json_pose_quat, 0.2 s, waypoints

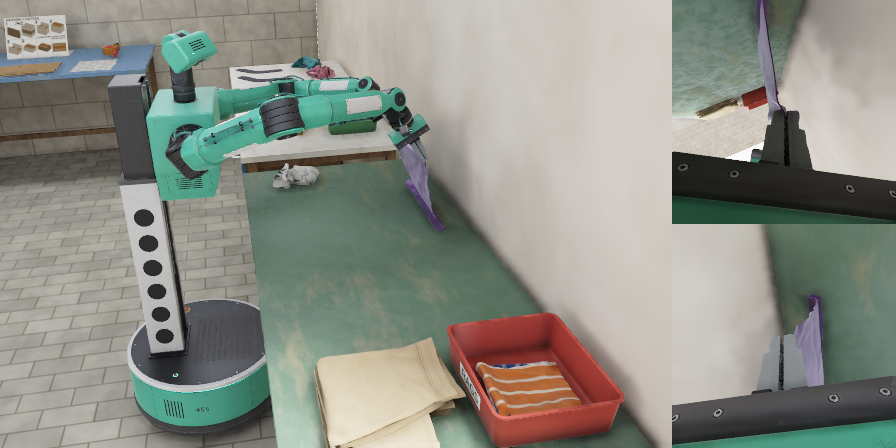R 770 -302 270, 51 1 -86, -86 -6 -51, 2. L 760 67 253, 30 -85 -43, 85 4 52, 2. Base. Camera 287 -2092 968, 10 89 -45, 99 -13 -3
{"right": {"position": [0.770, -0.302, 0.270], "rotation": [0.184, -0.703, 0.661, -0.188], "gripper": 0.002}, "left": {"position": [0.760, 0.067, 0.253], "rotation": [0.508, 0.674, 0.512, -0.163], "gripper": 0.002}, "base": [0.000, 0.000, 0.000]}

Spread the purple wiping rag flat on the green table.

{"right": {"position": [0.745, -0.303, 0.248], "rotation": [0.197, -0.704, 0.653, -0.199]}, "left": {"position": [0.735, 0.065, 0.232], "rotation": [0.500, 0.685, 0.514, -0.126], "gripper": 0.000}}
